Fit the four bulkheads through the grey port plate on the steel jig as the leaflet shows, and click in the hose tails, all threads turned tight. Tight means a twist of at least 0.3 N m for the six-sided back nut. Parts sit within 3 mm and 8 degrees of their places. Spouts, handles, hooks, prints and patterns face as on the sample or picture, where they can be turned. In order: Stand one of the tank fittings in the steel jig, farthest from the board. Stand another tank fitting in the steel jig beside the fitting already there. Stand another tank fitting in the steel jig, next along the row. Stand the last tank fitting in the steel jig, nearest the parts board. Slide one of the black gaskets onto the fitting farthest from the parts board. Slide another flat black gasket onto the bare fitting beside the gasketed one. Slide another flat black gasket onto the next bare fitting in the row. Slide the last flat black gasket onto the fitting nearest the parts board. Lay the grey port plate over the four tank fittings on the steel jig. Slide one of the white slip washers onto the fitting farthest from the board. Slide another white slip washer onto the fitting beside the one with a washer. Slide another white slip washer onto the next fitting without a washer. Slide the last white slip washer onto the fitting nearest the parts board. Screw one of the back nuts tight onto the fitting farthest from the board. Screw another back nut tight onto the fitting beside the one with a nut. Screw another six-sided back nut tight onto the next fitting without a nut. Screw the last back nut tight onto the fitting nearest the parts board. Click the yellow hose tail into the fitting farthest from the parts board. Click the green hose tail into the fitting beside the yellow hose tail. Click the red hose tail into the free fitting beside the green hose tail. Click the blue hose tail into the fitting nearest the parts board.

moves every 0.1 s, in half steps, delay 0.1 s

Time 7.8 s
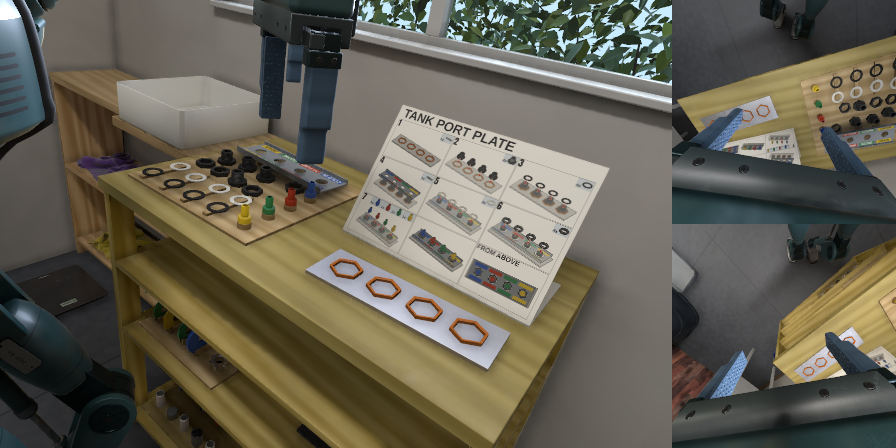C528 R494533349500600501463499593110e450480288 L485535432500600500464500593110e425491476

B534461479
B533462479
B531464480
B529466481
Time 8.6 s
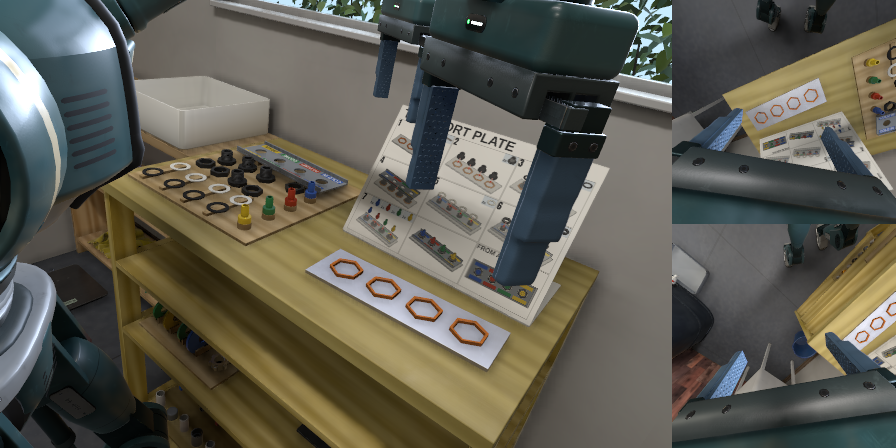C528 R524533316500600501474499597110e473480260 L524535399500600500475500597110e470491450

B519479488
B516482490
B513485492
B510489494
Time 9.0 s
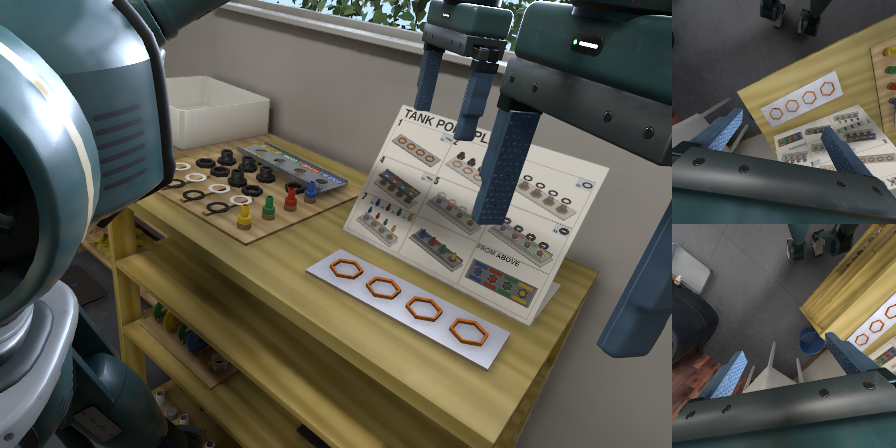C528 R532533305500600501478499598110e479480251 L536535388500600500479500598110e483491441

B507492495
B504495497
hold
hold
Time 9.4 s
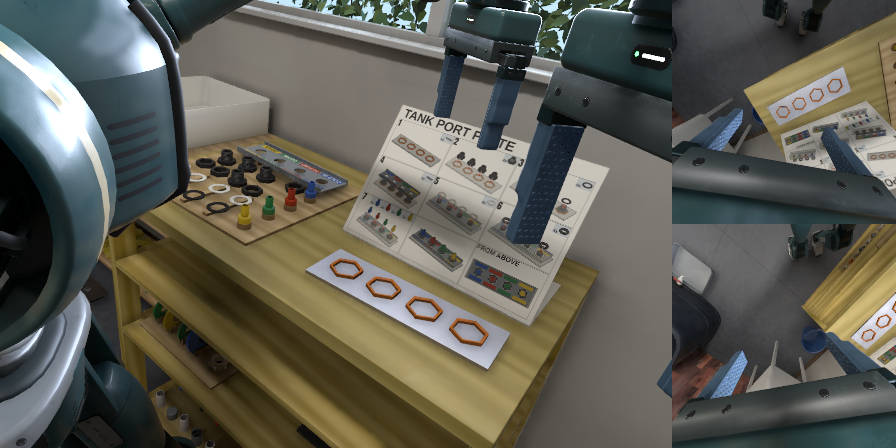C528 R535533300500600501479499598110e482480247 L540535383500600500480500598110e489491437

hold
hold
hold
hold
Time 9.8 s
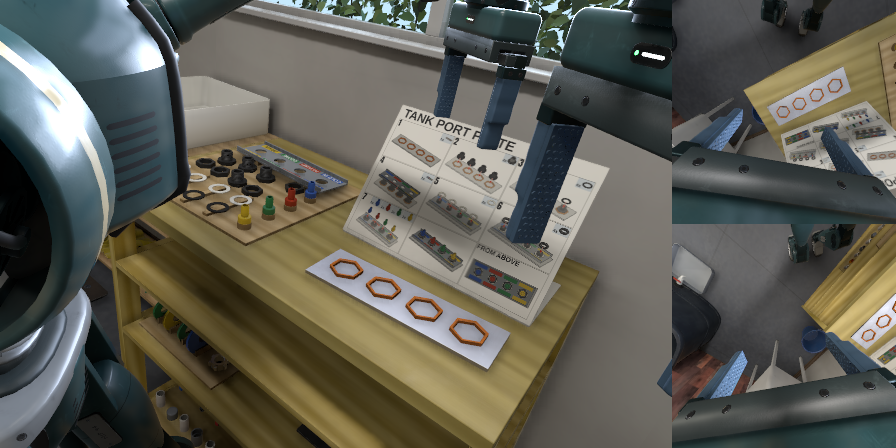C528 R535533300500600501479500598110e482480247 L540535383500600500480500598110e488491437

hold
L498500496494496501500
L493502490488492503500
L491502484482490503500
